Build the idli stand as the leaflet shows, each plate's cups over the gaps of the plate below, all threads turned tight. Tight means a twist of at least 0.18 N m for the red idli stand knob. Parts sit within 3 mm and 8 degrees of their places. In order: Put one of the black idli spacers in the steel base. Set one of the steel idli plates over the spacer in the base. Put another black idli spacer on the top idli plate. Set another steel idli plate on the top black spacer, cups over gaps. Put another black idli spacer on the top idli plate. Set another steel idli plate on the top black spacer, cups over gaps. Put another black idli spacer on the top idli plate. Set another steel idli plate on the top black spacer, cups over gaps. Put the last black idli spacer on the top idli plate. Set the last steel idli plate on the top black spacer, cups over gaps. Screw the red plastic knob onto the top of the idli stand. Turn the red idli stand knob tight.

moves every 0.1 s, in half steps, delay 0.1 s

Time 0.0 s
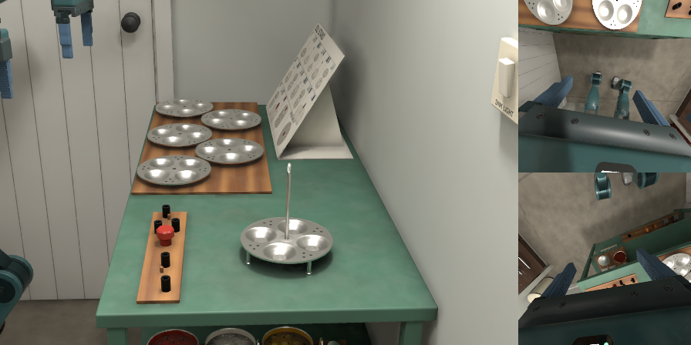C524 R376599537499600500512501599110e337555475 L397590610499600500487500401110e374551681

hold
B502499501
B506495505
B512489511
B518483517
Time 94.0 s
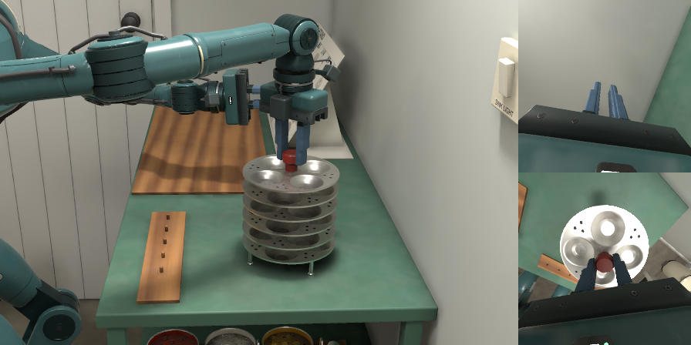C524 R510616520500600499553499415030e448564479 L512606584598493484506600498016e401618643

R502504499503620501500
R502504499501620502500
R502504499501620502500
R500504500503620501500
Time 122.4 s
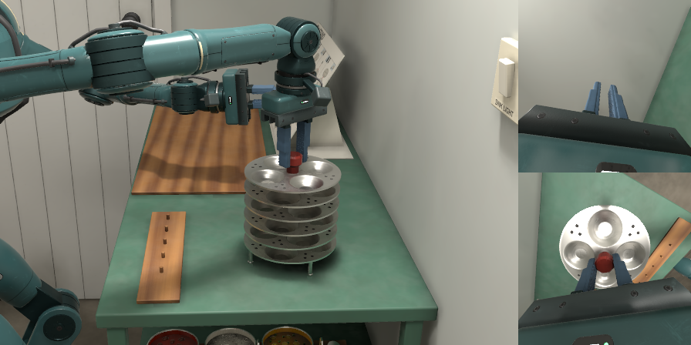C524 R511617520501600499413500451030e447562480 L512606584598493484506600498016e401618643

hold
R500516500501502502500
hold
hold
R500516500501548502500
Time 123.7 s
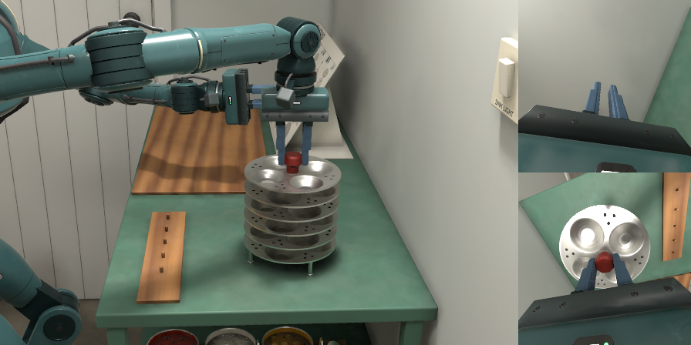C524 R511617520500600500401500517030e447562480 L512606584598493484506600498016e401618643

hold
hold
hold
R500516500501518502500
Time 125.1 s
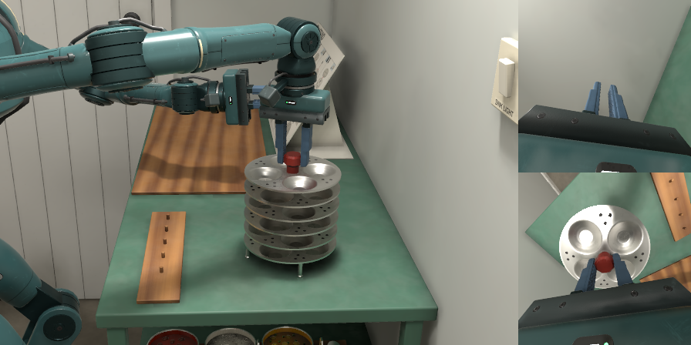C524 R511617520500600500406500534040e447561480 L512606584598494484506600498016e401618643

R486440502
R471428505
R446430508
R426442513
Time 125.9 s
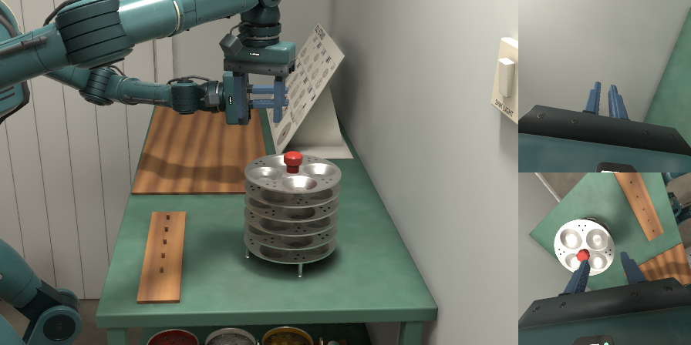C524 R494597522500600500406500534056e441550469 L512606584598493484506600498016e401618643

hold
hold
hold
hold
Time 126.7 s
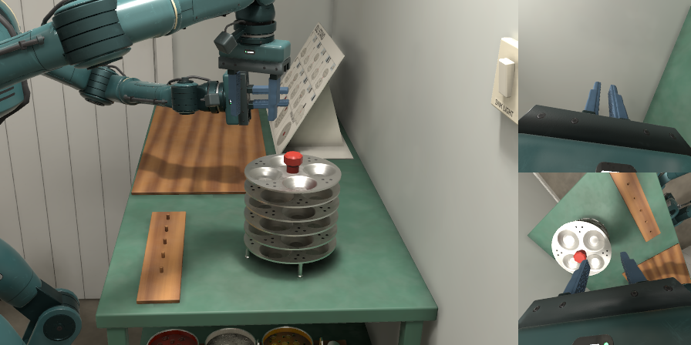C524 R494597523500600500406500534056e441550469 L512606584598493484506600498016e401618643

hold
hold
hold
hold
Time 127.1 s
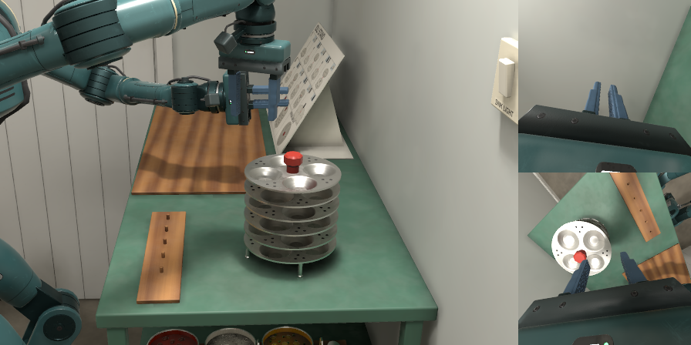C524 R494597523500600500406500534056e441550469 L512606584598493484506600498016e401618643

done
